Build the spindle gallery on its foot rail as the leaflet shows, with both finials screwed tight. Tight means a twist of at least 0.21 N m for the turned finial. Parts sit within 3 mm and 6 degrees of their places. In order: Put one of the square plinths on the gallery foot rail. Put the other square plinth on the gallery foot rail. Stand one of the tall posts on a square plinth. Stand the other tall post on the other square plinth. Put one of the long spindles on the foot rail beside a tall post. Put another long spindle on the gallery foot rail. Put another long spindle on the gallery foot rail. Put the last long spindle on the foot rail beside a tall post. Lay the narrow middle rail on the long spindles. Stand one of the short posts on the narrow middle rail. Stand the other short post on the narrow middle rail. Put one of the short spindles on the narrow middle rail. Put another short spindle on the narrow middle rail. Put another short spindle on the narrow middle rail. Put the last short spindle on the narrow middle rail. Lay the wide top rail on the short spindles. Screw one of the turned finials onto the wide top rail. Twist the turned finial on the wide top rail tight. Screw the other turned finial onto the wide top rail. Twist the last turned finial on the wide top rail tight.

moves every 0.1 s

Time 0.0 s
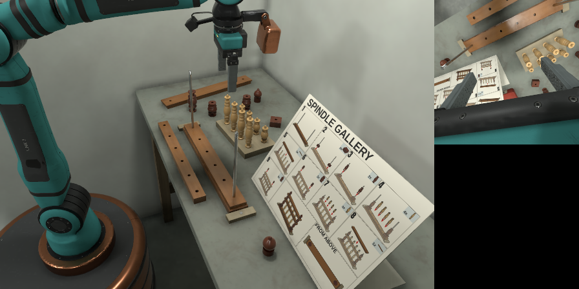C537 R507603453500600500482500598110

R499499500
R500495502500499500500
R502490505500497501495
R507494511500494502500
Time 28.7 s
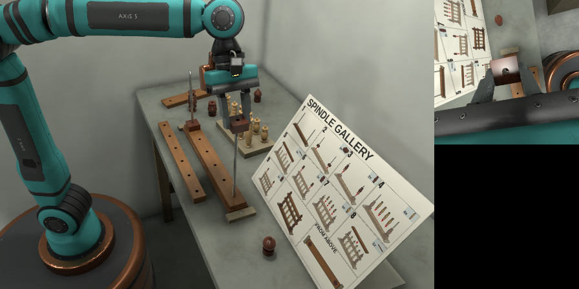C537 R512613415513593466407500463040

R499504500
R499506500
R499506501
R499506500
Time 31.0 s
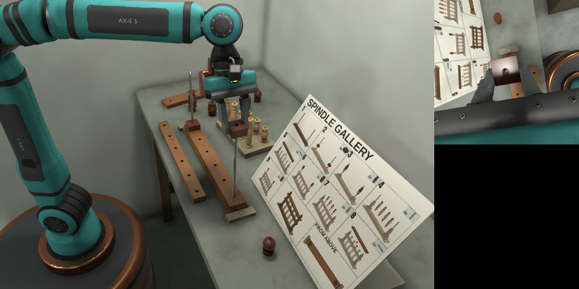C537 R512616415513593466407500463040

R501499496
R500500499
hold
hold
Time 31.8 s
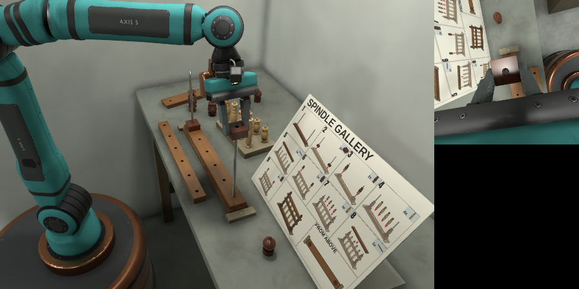C537 R512618415513593467407500463040

R499506499
R499506499500500500500
R499505499
R499504499
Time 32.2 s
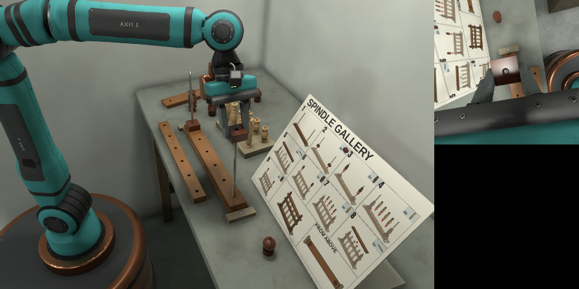C537 R512619415513593467407500463040

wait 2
R500501499
hold
R501501500
R502501500
R500501499
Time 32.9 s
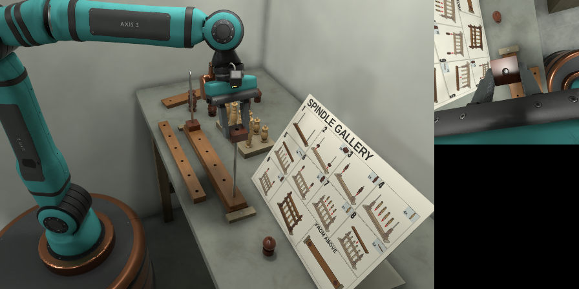C537 R512619415513593467407500463040

R496501498
R496501500
R497501502
R500501499
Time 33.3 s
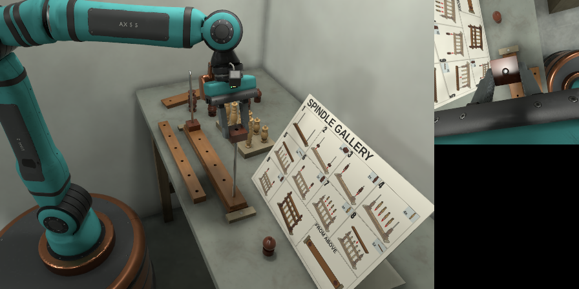C537 R512619415513593467407500463040

R502501496
R501502497
R500502499
hold
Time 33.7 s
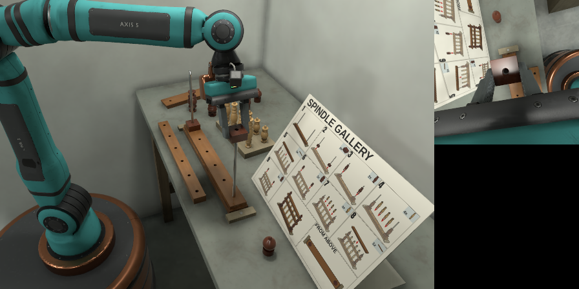C537 R512619415513593467407500463040

R500503500
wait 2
R500502499
R500501500
R501501501
R501501502
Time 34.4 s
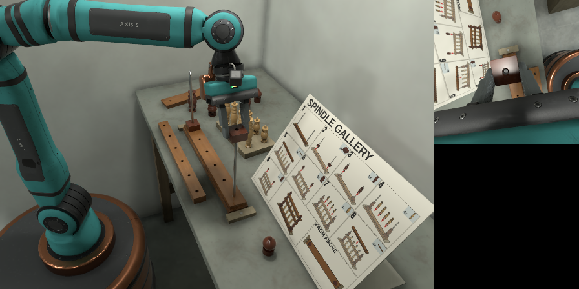C537 R512619415513593467407500463040

R500501499
R497501496
R496501497
R495501500
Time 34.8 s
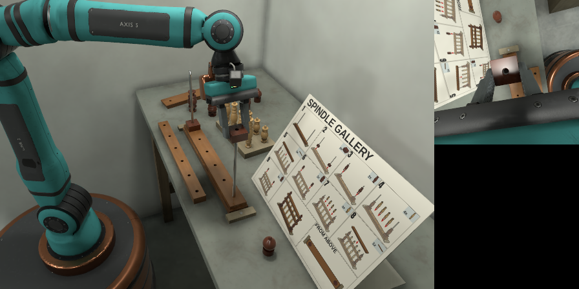C537 R512619415513593467407500463040

R499501499
R504501498
R503502499
R501503499
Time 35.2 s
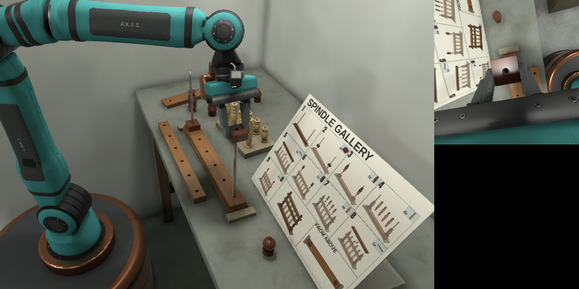C537 R512619415513594467407500463040

R499503499
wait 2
R499502499
R500501499
R502501500
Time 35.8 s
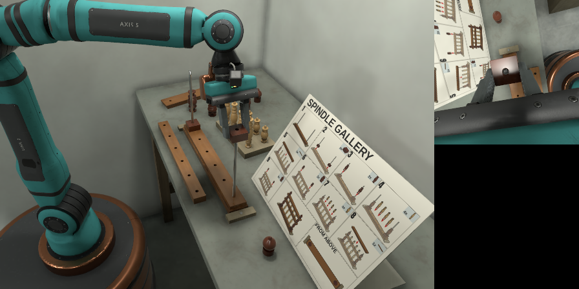C537 R512619415513593467407500463040

R503501500
R499501499
R495501498
R495501500
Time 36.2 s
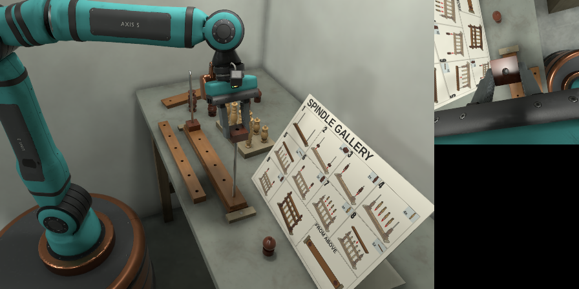C537 R512619415513593467407500463040

R497501502
R500501499
R502501496
R502502496
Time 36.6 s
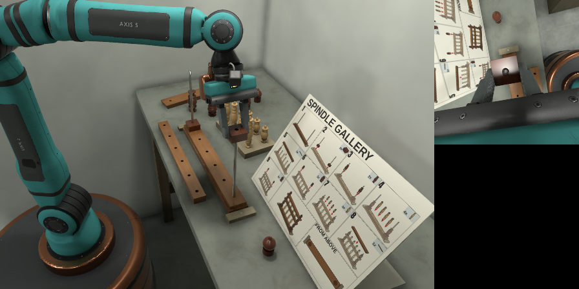C537 R512619415513593467407500463040

R500503499
hold
hold
hold
R500502499
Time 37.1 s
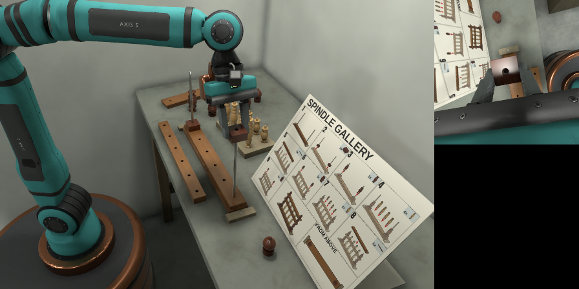C537 R512619415513593467407500463040

R500501500
R501501502
R502501503
R500501499
R497500495
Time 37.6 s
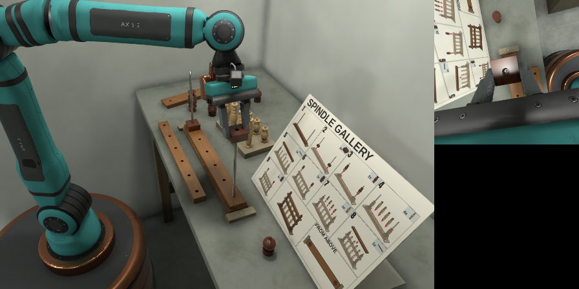C537 R512620415512593466407499464040

R495499497
R495499500
R500499499
R504499498
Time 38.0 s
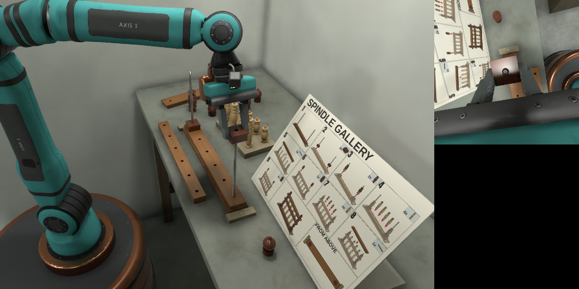C537 R512620415514593467407500463040

R503500498
R501501499
R499501499
hold
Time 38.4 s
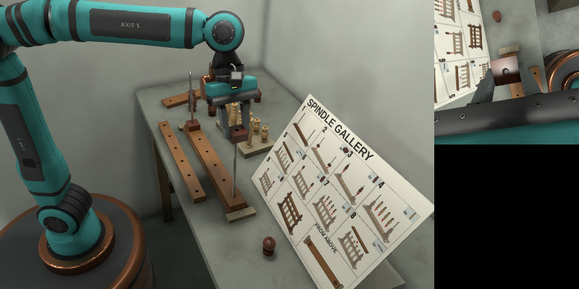C537 R512620415513594467407500463040

hold
hold
R499510499
R499522499
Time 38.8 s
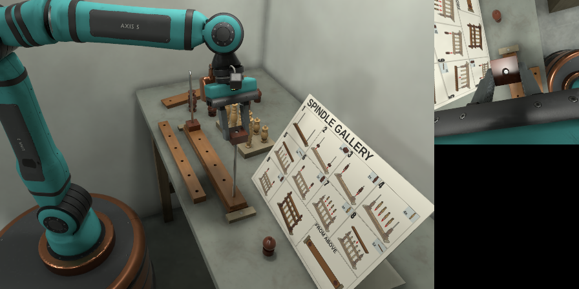C537 R512622415513594467407500463040

R499538499
R499550499
R499559499
R499564499
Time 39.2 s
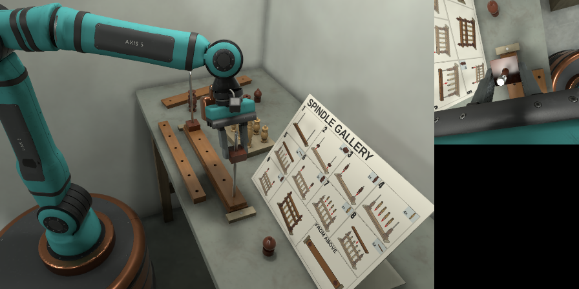C537 R512637415513593466407500463040

R499566499
R499565499
R499562499
R499557499
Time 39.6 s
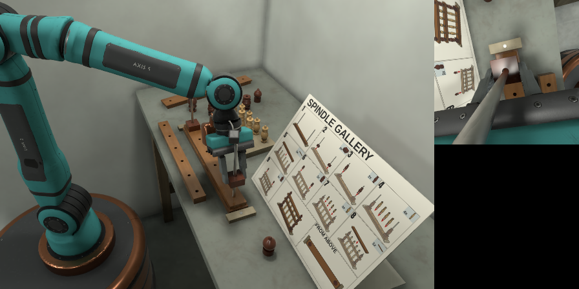C537 R512658415513593467407500463040

R499546499
R499534499
R499520499
hold
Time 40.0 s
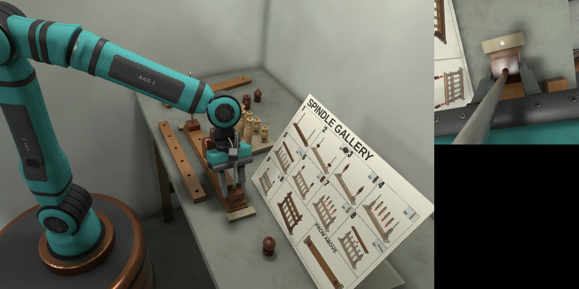C537 R512669415513593467407500463040

hold
R499501499
hold
hold
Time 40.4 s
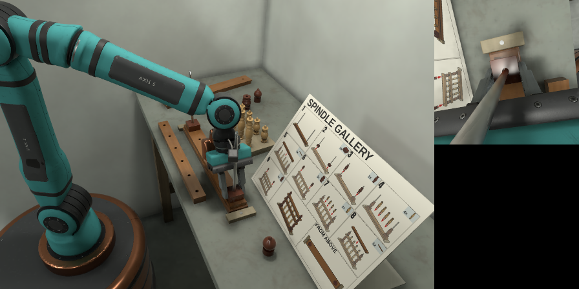C537 R512669415513593467407500463040

R499498500
hold
hold
hold
R499499500
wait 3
R499499500500500500518
hold
hold
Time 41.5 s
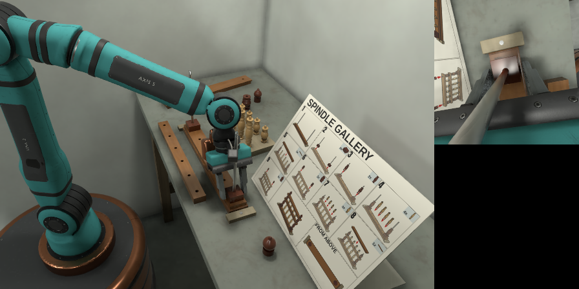C537 R512669415513593467407500463052

hold
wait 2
R500487500
R499473500
R496453502
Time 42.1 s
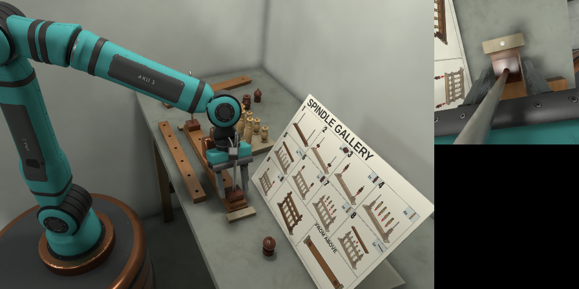C537 R512666415513593467407500463058

R490440507
R477436517
R463442527499500499503
R448459536
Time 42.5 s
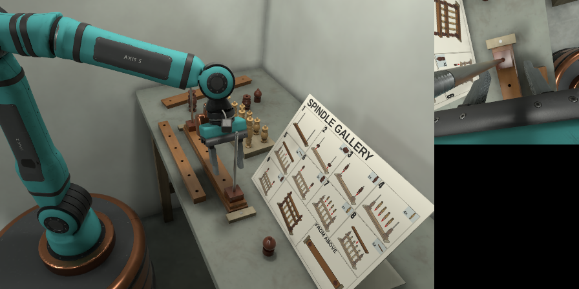C537 R507648419513593467407500463060

R439476543498500499495
R434490547
R432498550
R432502552499500500500
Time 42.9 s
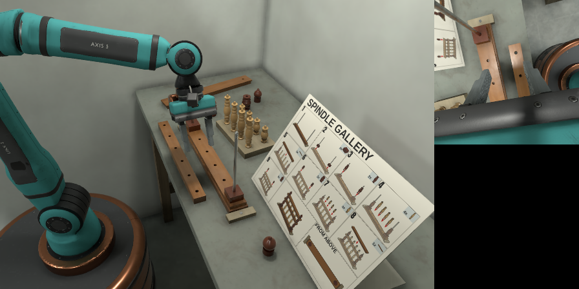C537 R487642434514592465407500463055

R434504554
R440504556499500500500
R447504559500500500496
R457504563500500500500
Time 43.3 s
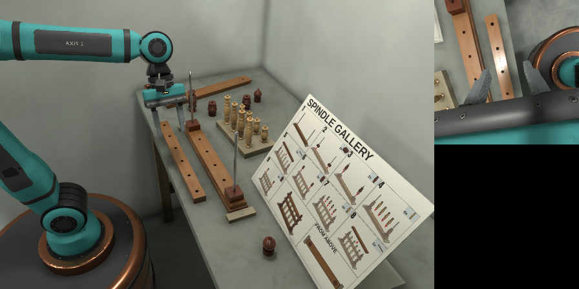C537 R469643449515592463407500463055

R466505567
R478505572499500500505
R489505577
R501504581
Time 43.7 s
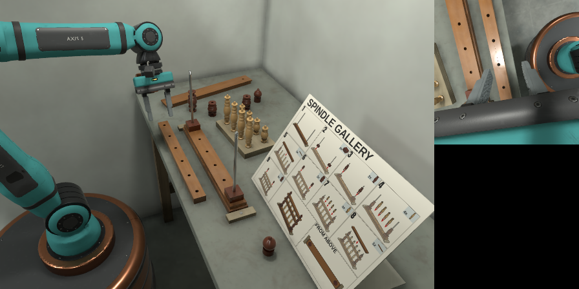C537 R458644474516591462407501463050

R511504583499501500500
R520504583
R527505582499500500500
R531505581500500500497
